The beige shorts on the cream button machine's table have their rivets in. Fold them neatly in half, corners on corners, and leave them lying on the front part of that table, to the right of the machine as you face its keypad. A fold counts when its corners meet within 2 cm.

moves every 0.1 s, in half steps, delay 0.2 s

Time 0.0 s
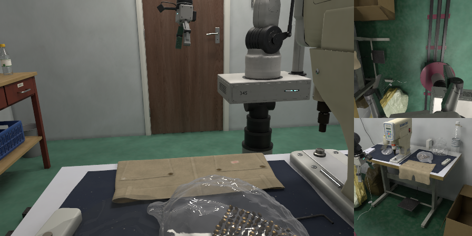C517 R506514544491599486478511597126e612401607

hold
B500498500
B500491500
B500482500
B500472500
B500463500
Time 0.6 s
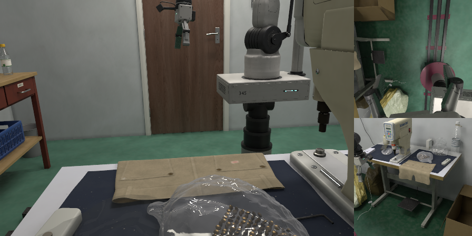C517 R504514544491599486478511597126e611401607

B500455500
B500447500
B500441500
B500436499
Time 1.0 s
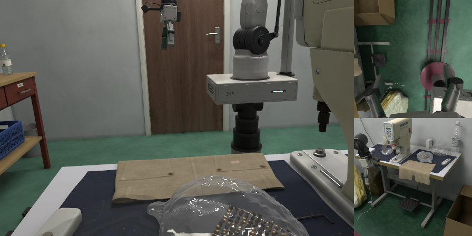C517 R488514543491599486478511597126e596401606

B500433499
B499429500
B499427500
B500427500
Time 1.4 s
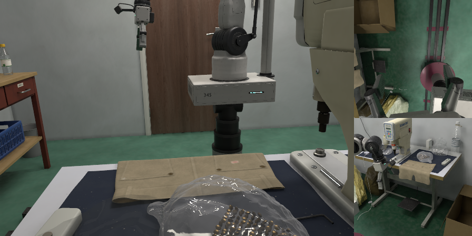C517 R461514542491599487479511597126e570401604

B501428500
B500430500
B499432499
B500437499
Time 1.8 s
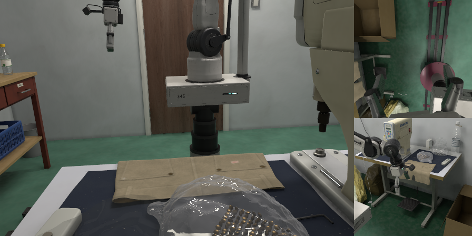C517 R431514540491599486479511597126e540401603

B501442500
B500449500
B499456500
B500465500
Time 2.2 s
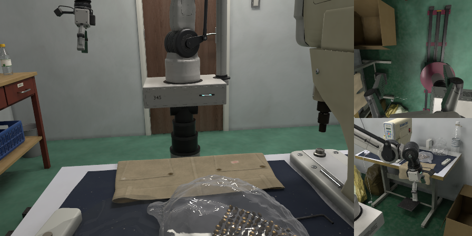C517 R405514539491599487479511597126e513401601

B501473500
B500482500
hold
hold
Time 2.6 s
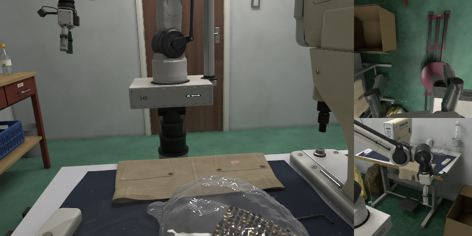C517 R391514539491599487479511597126e498401601

hold
hold
hold
hold
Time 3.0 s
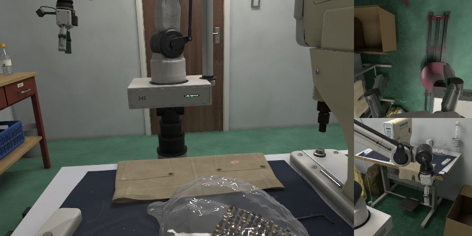C517 R390514539491599486479511597126e496401601

hold
R516524457487516500491
R533548412473532497483
R550570375463542492500
R554576362458544486487
R557578361457540477500
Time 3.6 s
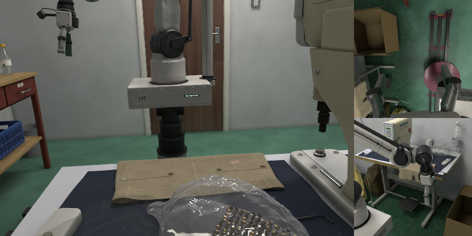C517 R392517534490598482485516598114e495401600

R557580359457536471491
R557582359458530463500
R556584356459526457493
R556584356465520453500
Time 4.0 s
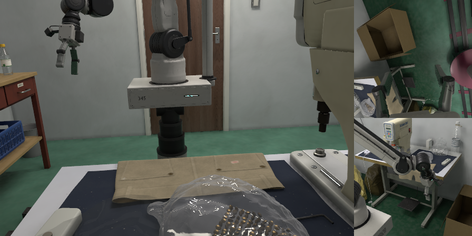C517 R401530511493592462511538592095e484401594

R558584357469514448495
R557586359475506443500
R557588359480500441495
R556588358485496436500
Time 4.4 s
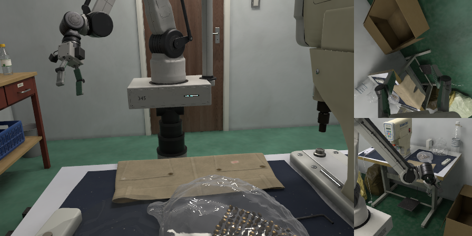C517 R410544488508583444533551580083e465405576

R555590360492490436497
R554590362498484436500
R554590362502480437500
R554590364508474437500
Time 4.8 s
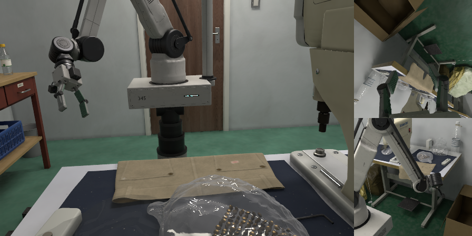C517 R419558465534570437549544575075e445420552

R552590368511470441496
R548590375516466446500
R545584382516466453500
R540578393518466460500
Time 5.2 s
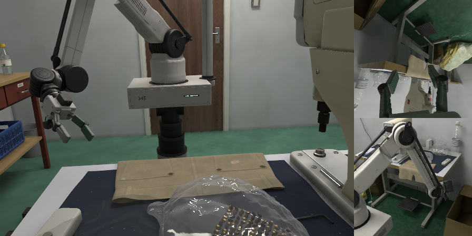C517 R427572443563555445551524583071e432444529

R535570406516468465500
R523548436512476477500
R513526466
hold
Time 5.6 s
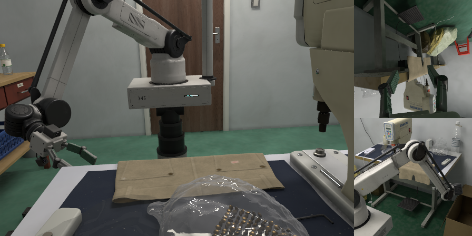C517 R434585425583542464538505592071e428472512

hold
hold
hold
R523510480498498493500
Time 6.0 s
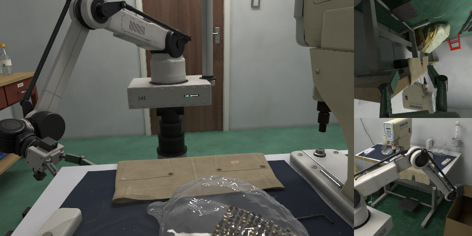C517 R436589421588538470532500595071e429481509

R548518463494494485497
R572526448494492479500
R582526449492492479497
R587524455494492481500
R590520463495494484496
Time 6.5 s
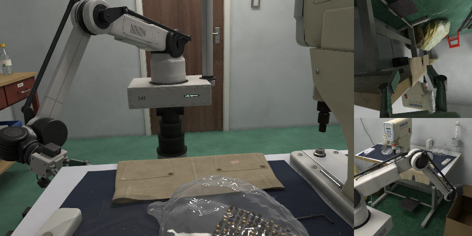C517 R441591416590532472530500595068e431487505

R595514473497496489500
R598508484498498493492
R597504492
R594500497501500498489
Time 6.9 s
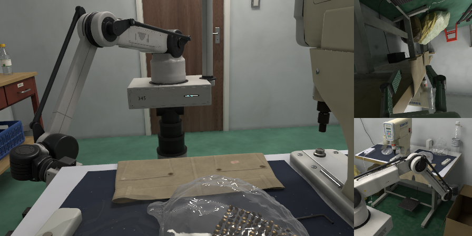C517 R456594409594522474526500596063e437496499

R587500499500500500500
R575500502
R552500502
hold
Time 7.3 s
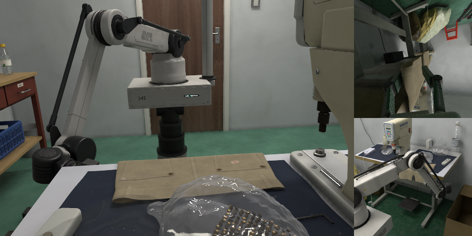C517 R471595408594521475526500597046e444494496

hold
R502500501500500500460
R500500500500500500460
R500500500500500500460
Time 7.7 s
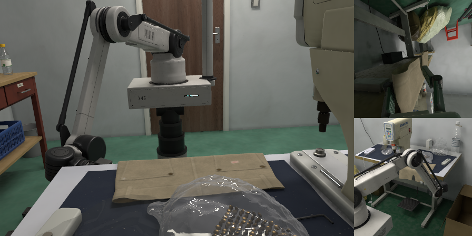C517 R478595408594521475526500597046e448492495

R500500500500500500461
hold
hold
hold
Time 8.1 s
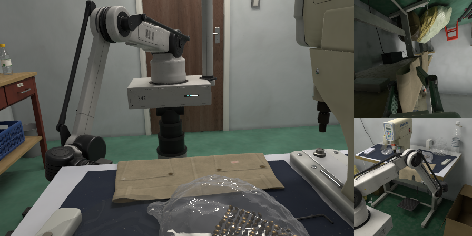C517 R478595408594521475526500597012e448492495

hold
hold
hold
R501480517527506494500
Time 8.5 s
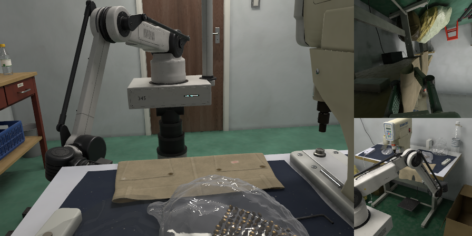C517 R478595409594521475526500597003e448492495

R499462535556512489500
R499442548583520483500
R499436548595522479500
R503434537601524477500
R503434524603524475500
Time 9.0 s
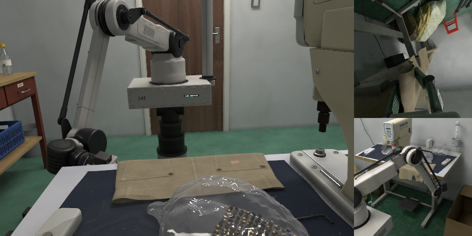C517 R478590413594523474531476592003e448485497

R503436511604526473500
R503436503604526471500
R503438499604528471500
R503440497604528471500
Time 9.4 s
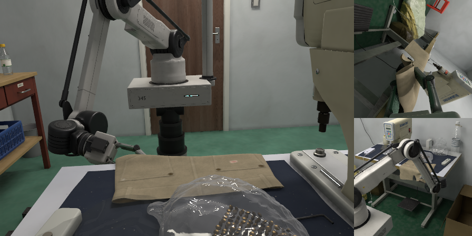C517 R478579418594525475535427559003e448473501

R503442497602528473500
R504442495602526471500
R505442491602526471500
R504442487604528471500
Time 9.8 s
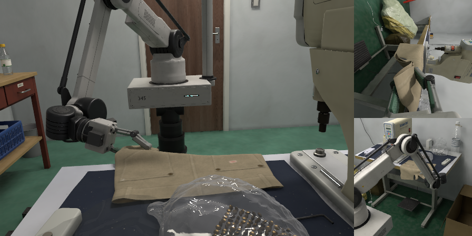C517 R479569417594525475526404503003e450465504

R506444475604528473500
R508444465603528475500
R508446450604528478500
R509446442604530478500
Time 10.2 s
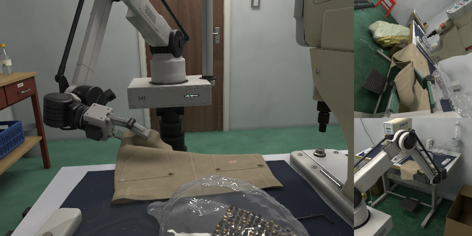C517 R479560415594525475508416446003e452458506

R508448437604532480500
R509448434603532482500
R511450430602534483500
R509454429597534486500
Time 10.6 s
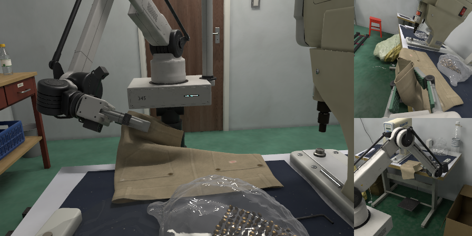C517 R481551407593528476488461409003e455455507

R507468448570526492500
R504482470
hold
hold
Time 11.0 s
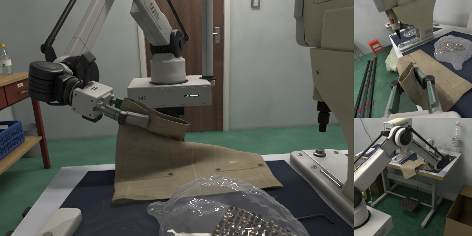C517 R482544396591534476470514406003e458454507

hold
hold
hold
hold
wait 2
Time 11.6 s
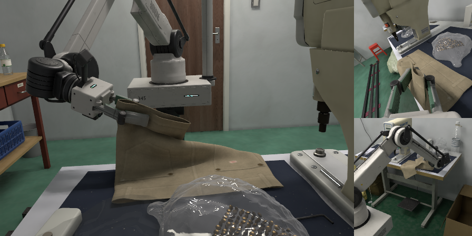C517 R482543394591535476468519407003e459454507

hold
R501510473529512495500
R502522444556524491500
R503536421580534489500
R505544415588540489500
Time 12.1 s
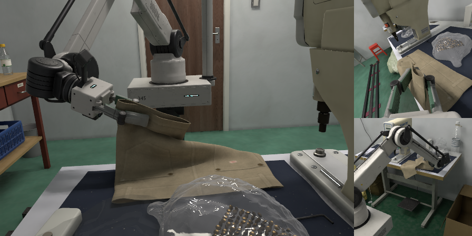C517 R482543394591535475467522408003e459454507

R504552419589544492500
R504562423589546494500
R504568432581544497500
R503570440573542503500
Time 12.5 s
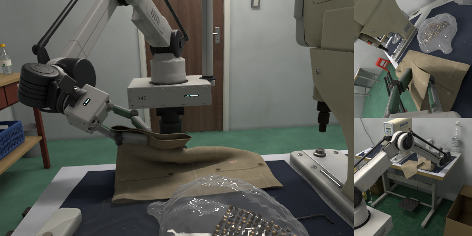C517 R483550381588541475454561436003e460464500

R503568453558536509500
R504560463546528515500
R503542478529518514500
hold
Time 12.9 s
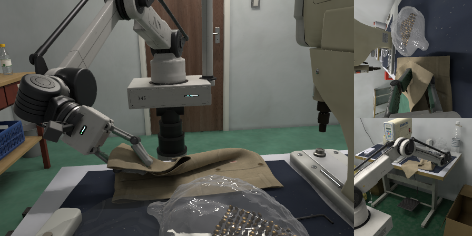C517 R483561370582551476444580479003e462476495

hold
hold
R500500500
hold
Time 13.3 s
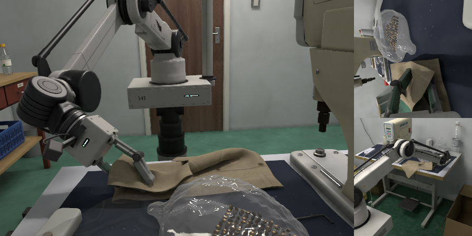C517 R484566368577559476438578494003e463478494

R500500500500500500514
R500500500500500500512
hold
hold
hold
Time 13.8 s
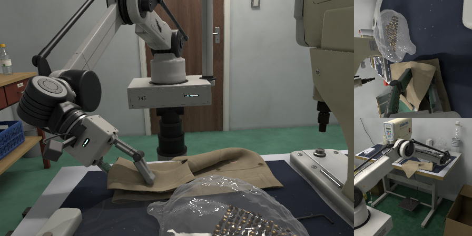C517 R484566368577559476438578494011e463478494

R481498500502500507500
R458492499505500516500
R430482500504500518500
R415472503501500517500
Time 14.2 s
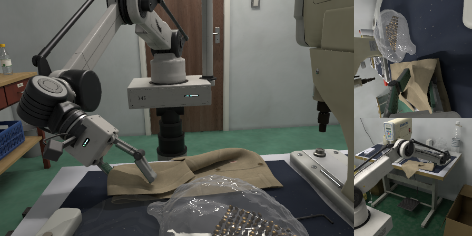C517 R483566368577559477438578494015e463478494

R410456512489498513500
R412442523477494513508
R434438547459488516500
R457440572444480522500
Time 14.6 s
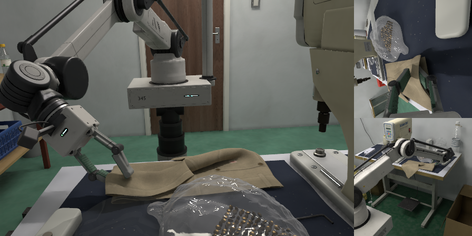C517 R471562368571567477431572494016e460475496

R480448597431476530508
R492456618421470541500
R503466630417468554510
R524476638419468566500
